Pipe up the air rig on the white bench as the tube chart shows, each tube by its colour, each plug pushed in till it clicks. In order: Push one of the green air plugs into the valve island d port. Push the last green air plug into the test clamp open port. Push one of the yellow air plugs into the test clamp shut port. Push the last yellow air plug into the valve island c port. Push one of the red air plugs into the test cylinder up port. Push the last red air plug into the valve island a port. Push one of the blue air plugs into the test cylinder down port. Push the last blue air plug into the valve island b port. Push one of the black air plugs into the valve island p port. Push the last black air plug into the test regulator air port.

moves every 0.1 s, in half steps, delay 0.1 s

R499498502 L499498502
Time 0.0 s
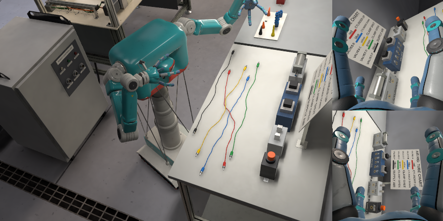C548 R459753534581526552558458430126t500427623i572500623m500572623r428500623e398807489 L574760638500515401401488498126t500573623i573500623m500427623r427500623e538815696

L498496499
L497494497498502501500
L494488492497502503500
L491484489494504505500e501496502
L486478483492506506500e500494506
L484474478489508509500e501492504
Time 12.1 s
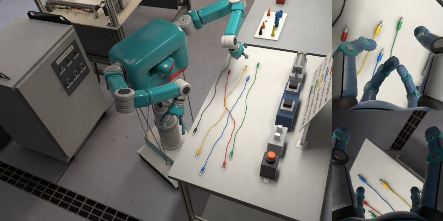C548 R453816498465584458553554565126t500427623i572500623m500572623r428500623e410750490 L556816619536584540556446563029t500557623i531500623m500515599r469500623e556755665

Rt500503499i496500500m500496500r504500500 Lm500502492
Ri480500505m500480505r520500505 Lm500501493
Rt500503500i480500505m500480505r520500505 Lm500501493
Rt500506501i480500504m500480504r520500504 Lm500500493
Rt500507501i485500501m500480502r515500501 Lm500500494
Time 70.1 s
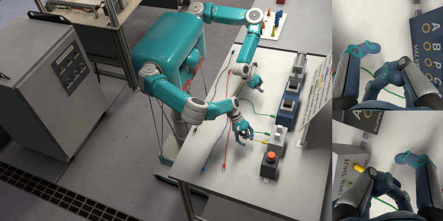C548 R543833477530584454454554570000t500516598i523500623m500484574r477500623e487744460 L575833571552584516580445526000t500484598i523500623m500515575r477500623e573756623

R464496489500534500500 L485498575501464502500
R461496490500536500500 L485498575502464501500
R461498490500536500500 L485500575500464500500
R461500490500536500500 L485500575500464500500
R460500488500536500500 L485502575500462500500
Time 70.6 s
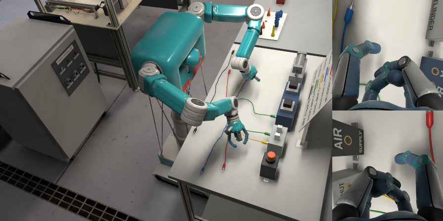C548 R532833474513584447479554581000t500516598i523500623m500484574r477500623e485746459 L571833591543584533567446551000t500484597i523500623m500515575r477500623e575758635

R460498488498536499500 L485506575500462500500
R461498490500536500500 L485508575500464500500e501504551
R461500490500534500500 L486514573500464500500
R464498489500534500500 L485522571500466500500
R467496490500530500500 L488528561502470501500
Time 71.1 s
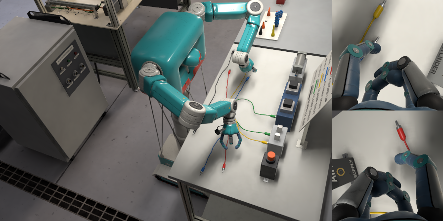C548 R522834471496584446507555583000t500516598i523500623m500484574r477500623e483748457 L567837612529584545545446571000t500484598i523500623m500515575r477500623e575761650

R473494494500524500500 L491528551501476502500
R478494495500518500500 L493522536499482502500
R487494496500512500500 L495514524500488500500
R492496498 L496506511
hold
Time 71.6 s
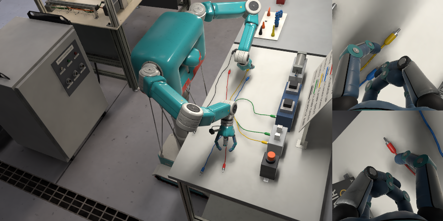C548 R516834469486584447522555581000t500516598i523500623m500484574r477500623e480748455 L564843622520584551532446578000t500484597i523500623m500515575r477500623e574764656

hold
R499496502
L499498502
L505508512498506499500
L509520524498512499500
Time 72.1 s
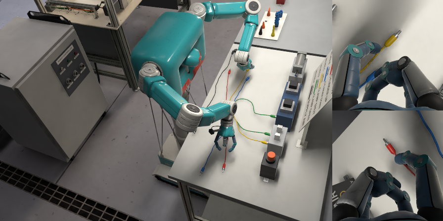C548 R516834469486584447522555581000t500516598i523500623m500484574r477500623e480748455 L565844623521584550532446577000t500484598i523500623m500516574r477500623e574764657

L515532534500516500500
L516540536501516498500
L512536529501512498500
L507528517
L502520507500502500500
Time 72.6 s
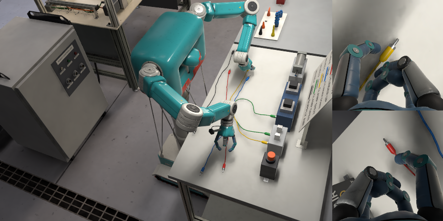C548 R516834469486584447522555581000t500516598i523500623m500484574r477500623e480748455 L569854631527584547541445573000t500484597i523500623m500515575r477500623e572768662

L499512502500502500500
L500504500
hold
hold
L500498500
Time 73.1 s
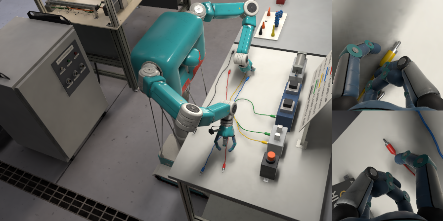C548 R516834469486584447522554581000t500516598i523500623m500484574r477500623e480748455 L569856631527584548542445572000t500484598i523500623m500516574r477500623e572768662

L499494502498502499500i500500501r499500500
hold
hold
L498494499
hold
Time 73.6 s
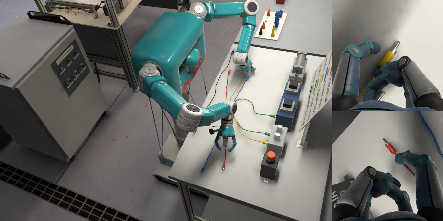C548 R516834469486584447522555581000t500516598i523500623m500484574r477500623e481748455 L569855631528584547542446572000t500484597i523500624m500515575r476500623e572768662

Lr501500500
Li500500499
Li492500501r508500501
Lr508500501
Li492500501r508500501
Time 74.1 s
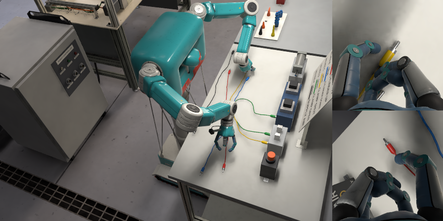C548 R516834469486584447522555581000t500516598i523500623m500484574r477500623e480748455 L569855631528584547542446572000t500484598i521500624m500516574r479500624e572768662

Li491500500r508500500
Li490500498r509500499
Lr509500498
Li493500498r507500498
Li490500496r512500496
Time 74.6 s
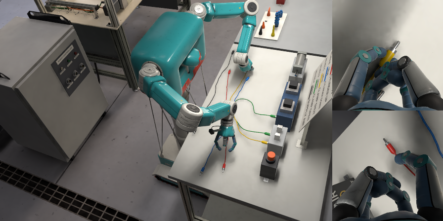C548 R516834469486584447522555581000t500516598i523500623m500484574r477500623e480748455 L569855631528584547542446572000t500484597i512500625m500515575r488500625e572768662

Li487500495r512500496
Li486500494
Li485500493r512500495
Li483500490
Li483500490
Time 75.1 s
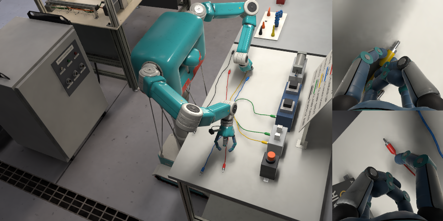C548 R516834469486584447522555581000t500516598i523500623m500484574r477500623e480748455 L569855631528584547542446572000t500484598i510500625m500516574r488500626e572768662

Li486500492r515500492
Li483500490
hold
hold
hold
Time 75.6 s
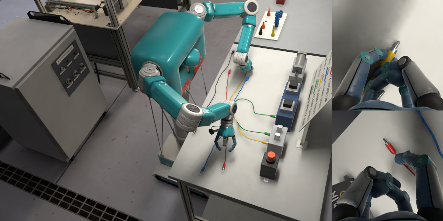C548 R516834469486584447522555581000t500516598i523500623m500484574r477500623e480748455 L569855631528584547542446572000t500484597i509500624m500515574r487500626e572768662

hold
hold
hold
hold
hold
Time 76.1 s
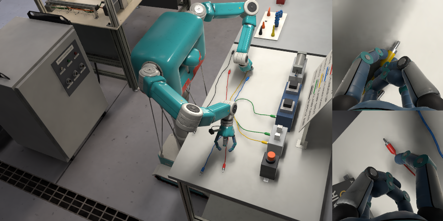C548 R516834469486584447522555581000t500516598i523500623m500484574r477500623e480748455 L569855631528584547542446572000t500484598i509500624m500516574r487500626e572768662

L500484500
L499466498500502500500
L501444482500510500500
L502430461500518500500
L504430440500526500500e513460458
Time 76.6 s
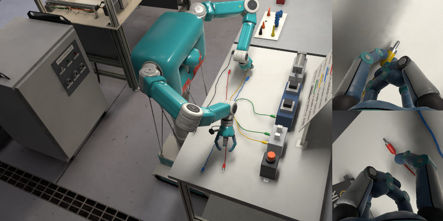C548 R516834469486584447522555581000t500516598i523500623m500484574r477500623e481748455 L569847628530584545546446570000t500484597i508500624m500515574r487500626e573762661

L506438426500534500500
L507456421502538501500
L508472419502538501500
L509482417501538498500
L506488418499538498500
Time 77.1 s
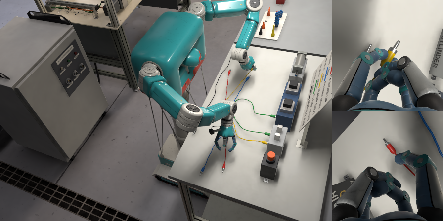C548 R516834469486584447522555581000t500516598i523500623m500484574r477500623e480748455 L572835607543584533566446551000t500484598i508500624m500516574r487500626e576756646

L506492418500538500500
L508492419500538500500
L508494419500538500500
L508494419500538500500
L506496420498538499500
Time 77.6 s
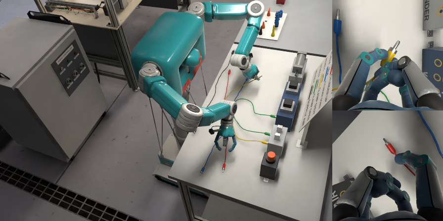C548 R516834469486584447522555581000t500516598i523500623m500484574r477500623e480748455 L575834584552584516580445525000t500484597i508500624m500515574r487500626e575755632

L506498418498538499500
L502502417500538500500
L497504415500538500500
L488506415498540499500
L485510414498540499500e482504449
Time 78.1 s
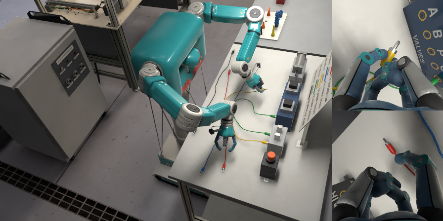C548 R516834469486584447522555581000t500516598i523500623m500484574r477500623e480748455 L576835561554584497584446495000t500484598i508500624m500516574r487500626e572756620

L492514416501538498500
L505516422500536500500
L517516436500532500500
L527514452498526499500
L525510466498520499500
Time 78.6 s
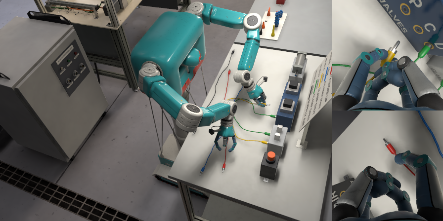C548 R516834469486584447522555581000t500516598i523500623m500484574r477500623e481748455 L577840540551584480577445468000t500484597i508500624m500515574r487500626e568758610

L518506481500512500500
L507500490500506500500
L501498498
hold
hold
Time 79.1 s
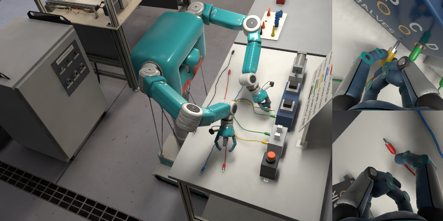C548 R516834469486584447522555581000t500516598i523500623m500484574r477500623e481748455 L581842536549584475575445462000t500484598i508500624m500516574r487500626e568759610

hold
hold
L504494499501502502500
L513492498501504504500
L518490497503504505500
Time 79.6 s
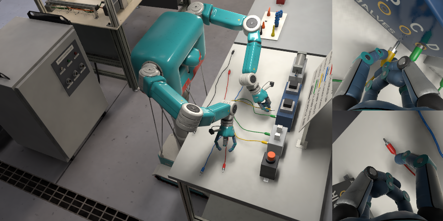C548 R516834469486584447522555581000t500516598i523500623m500484574r477500623e481748455 L582842536547584475575446461000t500484597i508500624m500515574r487500626e568759610

L518492497503504505500
L514494496501502504500
L509496499
L507496498
L507496498
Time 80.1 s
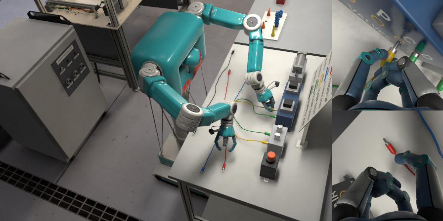C548 R516834469486584447522555581000t500516598i523500623m500484574r477500623e481748455 L586841535544586475576450459000t500484598i508500624m500516574r487500626e568758610

L506496495
L507498496
hold
hold
hold
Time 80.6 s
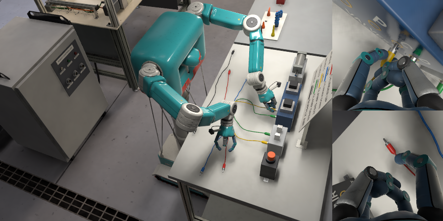C548 R516834469486584447522555581000t500516598i523500623m500484574r477500623e481748455 L587842534544586475576450459000t500484597i508500624m500515574r487500626e568759610

L507496498
L511496497
L509496497
hold
hold
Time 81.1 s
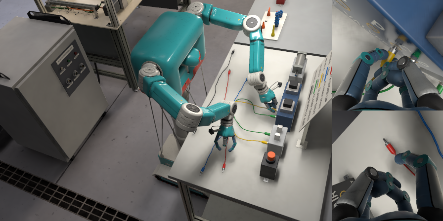C548 R516834469486584447522555581000t500516598i523500623m500484574r477500623e481748455 L588842533544586475576450459000t500484598i508500624m500516574r486500626e568759610

hold
Li508500500r494500500
Lr492500500
Li508500500r492500500
Li508500500r494500500
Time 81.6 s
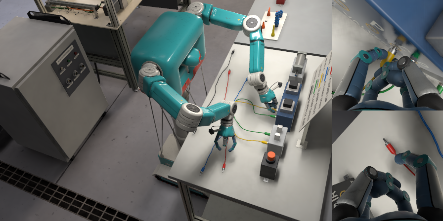C548 R516834469486584447522555581000t500516598i523500623m500484574r477500623e481748455 L589842533544586475576450459000t500484597i512500623m500515574r482500626e568759610

L498496501i508500500r499500499
Li505500500r501500498
hold
Lr501500498
hold
